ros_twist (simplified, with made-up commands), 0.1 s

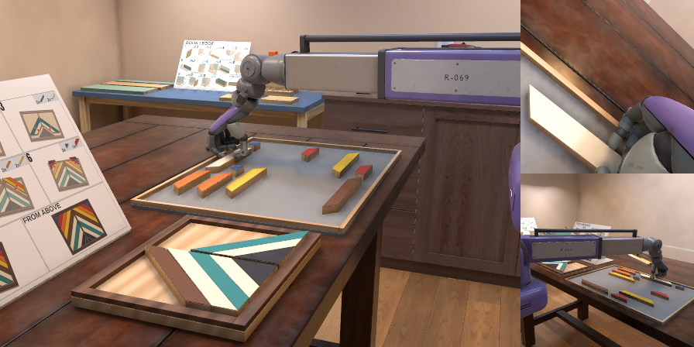R 771 -210 16, -21 0 -98, 98 -4 -21, 6, tips 18 28 105, 18 63 105, 7 36 86, -9 31 78, -19 32 70. Base. Camera 210 1158 392, 32 -91 -27, -94 -34 1

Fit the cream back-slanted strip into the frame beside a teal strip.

twist: {linear: {x: -0.002, y: 0.002, z: 0.017}, angular: {x: 0.00, y: 0.00, z: 0.00}}
gripper: {position: 0.000}
thumb: {thumb_x: 0.002, thumb_y: 0.038, thumb_z: -0.020}
index: {index_x: 0.006, index_y: -0.031, index_z: -0.021}
middle: {middle_x: 0.000, middle_y: -0.010, middle_z: -0.020}
ring: {ring_x: 0.003, ring_y: -0.012, ring_z: -0.018}
little: {little_x: 0.005, little_y: -0.007, little_z: -0.024}
cmd_vel: {linear: {x: 0.000, y: 0.000}, angular: {z: 0.00}}
